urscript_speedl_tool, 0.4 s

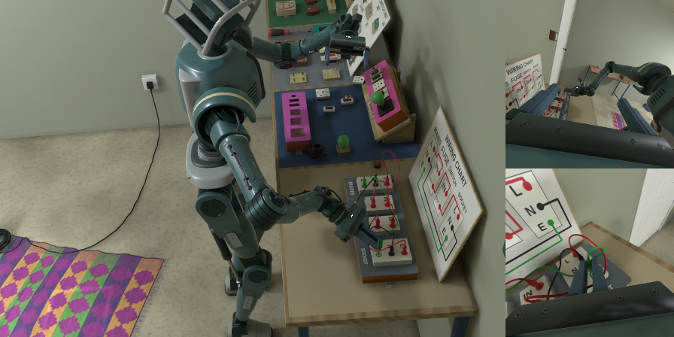R 231 1397 1150, 75 49 -45, -51 -2 -86, 10. L 195 1090 1632, -13 7 -99, -98 -14 12, 110. Base. Camera 2320, -6 68 73, 100 9 0

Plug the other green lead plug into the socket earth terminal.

speedl(in_tool([-0.014, 0.002, 0.009, 0.05, -0.04, 0.00]), a=5) # right
rq_move(255) # right
speedl(in_tool([0.000, 0.000, 0.000, 0.00, 0.00, 0.00]), a=5) # left
rq_move(0) # left
set_base([0.000, 0.000, 0.000])
